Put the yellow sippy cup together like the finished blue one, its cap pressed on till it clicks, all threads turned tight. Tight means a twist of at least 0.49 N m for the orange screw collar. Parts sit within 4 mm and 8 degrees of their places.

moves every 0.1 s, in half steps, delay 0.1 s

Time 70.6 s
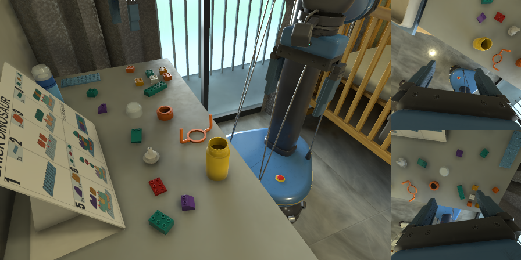C540 R448563456496600496431500572094e512531502 L550569356491599492432500573094e600537420

hold
B502503499
B507512498
B514523495
B521533493
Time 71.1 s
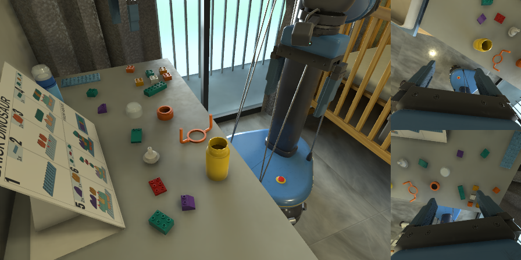C540 R448563454496600495431501572094e512531500 L550568354492599491432501573094e600538418

B526541492
B529546492
B530547491
B529545490
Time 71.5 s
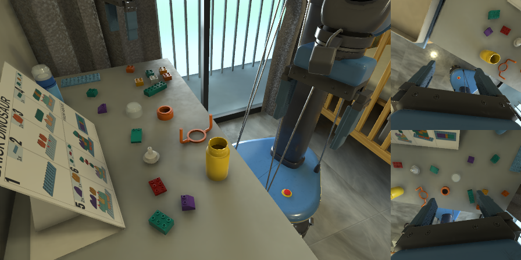C540 R451563434495600496433500574094e515531482 L549569332491599492434500575094e601538398

B525541491
B521533493
B515524495
B508513497
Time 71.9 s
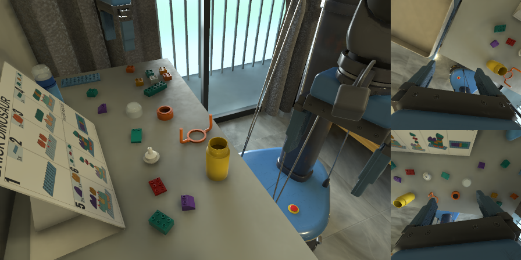C540 R452563418495600496435500576094e518531462 L548569313491599493436500577094e602537377

hold
hold
hold
hold
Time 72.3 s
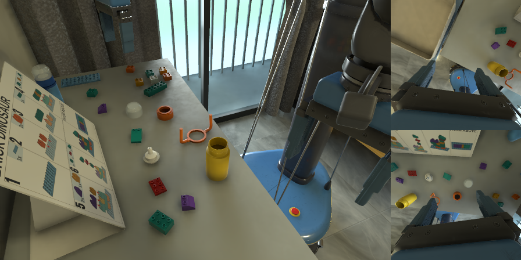C540 R452563417495600496435500576094e519531459 L548569311491599493436500577094e602537373

hold
hold
hold
hold
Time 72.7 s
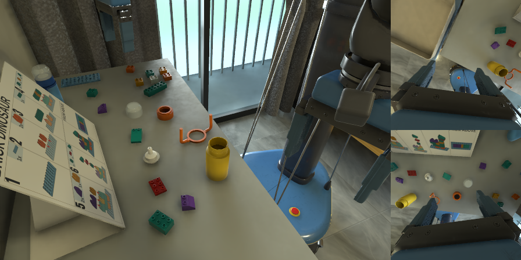C540 R452563417495600496435500576094e519531459 L548569311491599493436500577094e602537373

hold
hold
R508508499496498502500 L497502512501502506500
R519518490495496505492 L494506521501504512500
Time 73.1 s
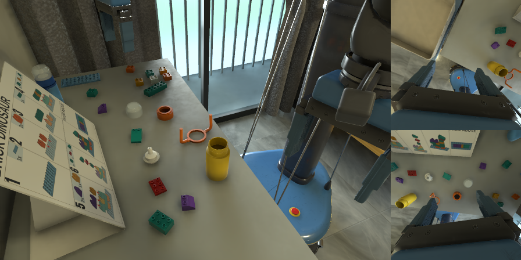C540 R453564417495600495435501576094e520532460 L548569312489599493437499577094e603538374

R534532482489492507500 L493514539504504520500
R547544476483488512483 L489518558508506529500
R561560472480484515500 L487522576509506541500
R571570469476480519490 L485522590510504547500
